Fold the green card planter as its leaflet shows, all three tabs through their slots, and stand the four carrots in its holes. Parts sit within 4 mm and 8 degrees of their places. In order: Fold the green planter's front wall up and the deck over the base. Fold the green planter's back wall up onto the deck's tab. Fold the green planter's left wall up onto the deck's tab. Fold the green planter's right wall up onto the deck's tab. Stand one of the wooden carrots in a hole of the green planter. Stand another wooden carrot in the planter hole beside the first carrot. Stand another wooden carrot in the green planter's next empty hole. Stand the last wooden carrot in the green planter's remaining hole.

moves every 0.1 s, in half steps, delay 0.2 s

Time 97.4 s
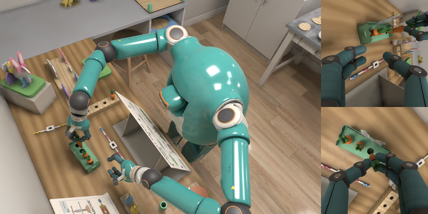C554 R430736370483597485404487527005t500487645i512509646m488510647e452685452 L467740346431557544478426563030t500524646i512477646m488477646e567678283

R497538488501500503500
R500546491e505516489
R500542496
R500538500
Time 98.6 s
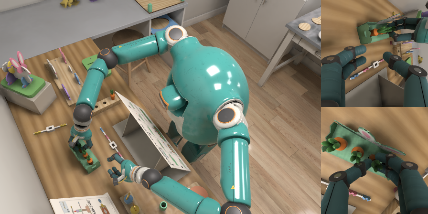C554 R430753368481597485405486527004t500488645i512509646m488510647e454693450 L467740346431557544478426563030t500524646i512477646m488477646e567678283

Rt500495500i500504500m500504500
Rt500493500i500507500m500508500
Ri500507500m500507500
hold
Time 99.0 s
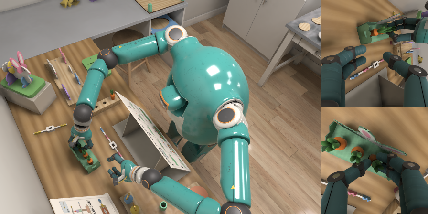C554 R430753368481597485405486527011t500484645i512512646m488513647e454693450 L467740346431557544478426563030t500524646i512477646m488477646e567678283

Ri500503501
hold
Rt500500501
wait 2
R503484503t500498500i500502500m500502500
R505466509
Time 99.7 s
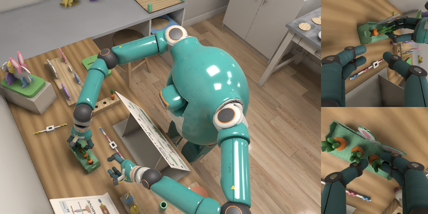C554 R430753368481597485405486527021t500480646i512519647m488519647e454693450 L467740346431557544478426563030t500524646i512477646m488477646e567678283

R495452520
R481450537499498497500
R458454558495488496500e484474565
R444464576490476493500
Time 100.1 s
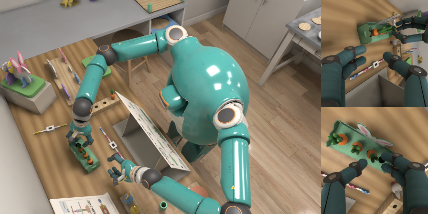C554 R429745371481597485405486526025t500478646i512520647m488521647e453690453 L467740346431557544478426563030t500524646i512477646m488477646e567678283

R446472590486470492500
R464478598486468492500
R496484601485468493500
R523492600485468493500
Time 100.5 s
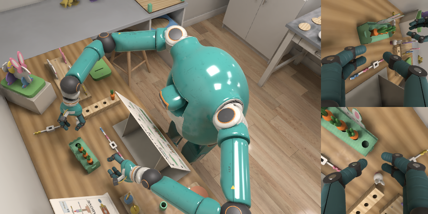C554 R419738388489596475401492510025t500478646i512521647m488521647e450687470 L467740346431557544478426563030t500524646i512477646m488477646e567678283

R538498601486468492500
R542498600486470492500
R545498599486470492500e542492607
R545498599487468490500e545486599
